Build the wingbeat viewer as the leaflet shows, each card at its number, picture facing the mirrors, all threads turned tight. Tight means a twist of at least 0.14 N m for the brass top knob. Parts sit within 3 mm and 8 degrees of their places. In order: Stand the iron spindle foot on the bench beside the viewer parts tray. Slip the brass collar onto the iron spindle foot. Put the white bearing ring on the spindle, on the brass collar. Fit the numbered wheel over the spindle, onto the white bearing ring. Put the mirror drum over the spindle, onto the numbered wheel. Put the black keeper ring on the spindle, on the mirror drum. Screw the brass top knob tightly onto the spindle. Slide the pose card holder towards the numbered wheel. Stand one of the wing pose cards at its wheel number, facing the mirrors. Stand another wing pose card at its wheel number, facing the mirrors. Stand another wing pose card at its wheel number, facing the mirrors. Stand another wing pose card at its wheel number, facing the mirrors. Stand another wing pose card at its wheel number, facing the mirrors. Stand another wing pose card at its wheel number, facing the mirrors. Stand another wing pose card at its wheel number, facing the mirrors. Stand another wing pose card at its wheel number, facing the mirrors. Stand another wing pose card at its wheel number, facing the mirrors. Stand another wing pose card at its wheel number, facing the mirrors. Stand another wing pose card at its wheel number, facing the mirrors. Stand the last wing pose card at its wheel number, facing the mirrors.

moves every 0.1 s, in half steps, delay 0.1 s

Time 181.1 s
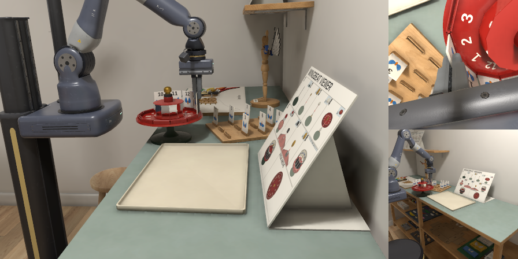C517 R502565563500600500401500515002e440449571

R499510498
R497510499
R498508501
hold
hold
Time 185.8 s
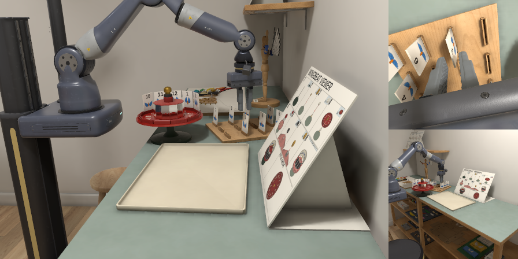C517 R542577563500600500403500474020e469476569

R498540497502502499500
R497524499
hold
hold
R498498501500500500480
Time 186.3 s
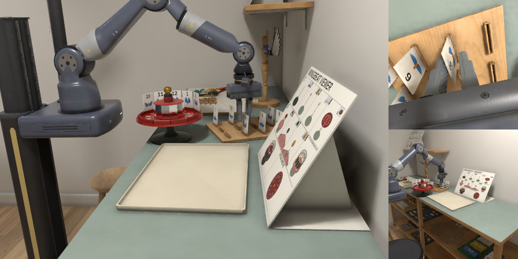C517 R541586562500600500403500477020e472479568

hold
hold
hold
hold
hold
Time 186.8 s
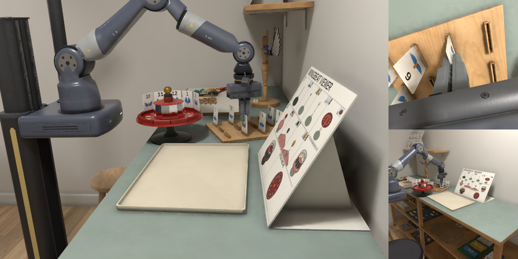C517 R541586562500600500403500477002e472479568

R497478499
R495454498500502500500
R472434500500508500500
R445430501500514500500
R420434501500522500500
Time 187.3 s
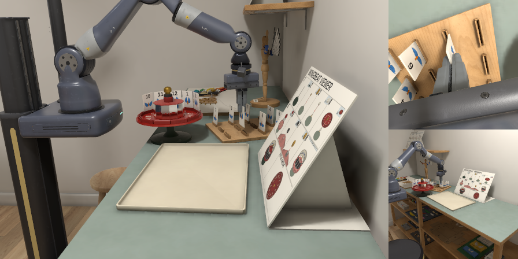C517 R536574562501600500402501482002e464469569

R405444503500526500500
R401450503501528502500
R401454503501528502500
R401462503499528503500
R410474503499526503500
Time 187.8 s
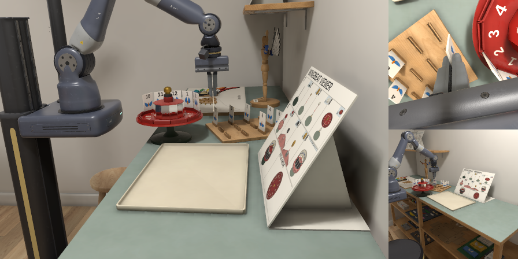C517 R510561563500600500400500508002e443451570

R443502500500516500500
R477526499500506500500
R496524500
hold
R497500499
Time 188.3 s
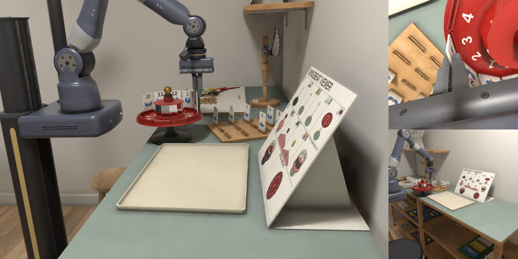C517 R502563563500600500401500515002e439449571

hold
R499500498
hold
R497502499
R496506500
R497510499
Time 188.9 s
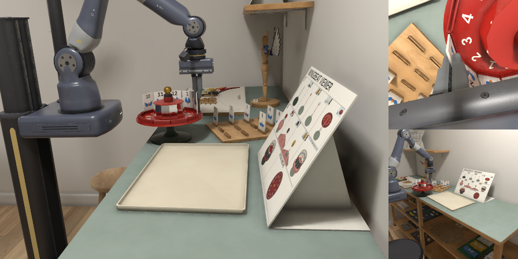C517 R502564563500600500401500515002e440449571

R500510500
R500510500
R497510499
R497508499
hold
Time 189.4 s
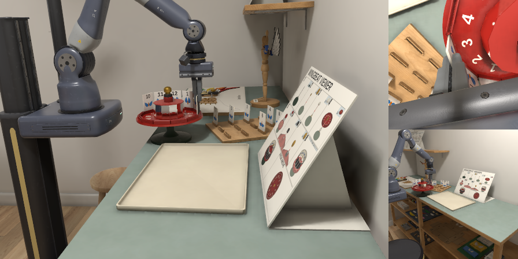C517 R502567563500600500401500515002e441450570

hold
hold
R499500507500492500500
R501500513500484500500
R501500522500474500500
R499500531500468500500
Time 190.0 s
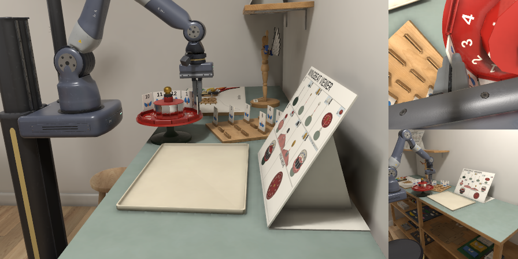C517 R502567565500600500400500510002e441450571

R495500532502464499500
R495500532502462499500
R493498532500464500500
R492498530500466500500
R492500523500472500500
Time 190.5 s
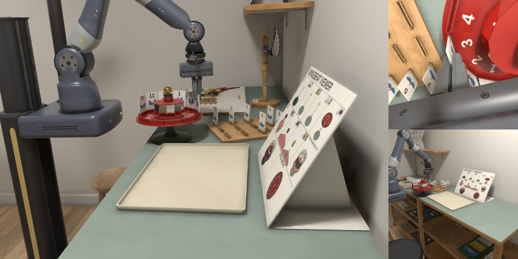C517 R501567573500600500403500477002e441450575

R493500516500482500510
R495500507500492500507
hold
hold
R499498498502500499512
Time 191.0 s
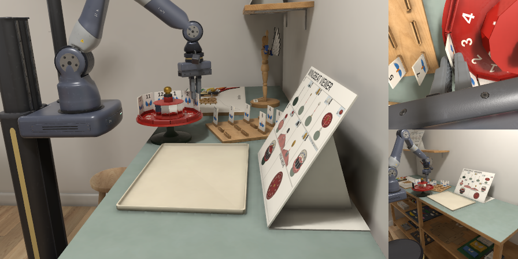C517 R500568577500600499407500463008e440449576

hold
hold
hold
hold
hold
